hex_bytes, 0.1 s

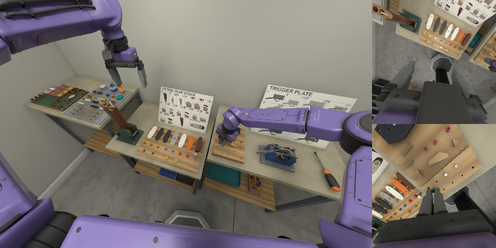R 201 593 363, 0 100 0, 65 0 -76, 8. L -215 273 440, 0 100 0, 100 0 -9, 94. Base. Camera 1529, 0 77 64, 100 0 0

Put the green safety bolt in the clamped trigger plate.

8A28F878580F80A83CFFF800800800800800800000800800800
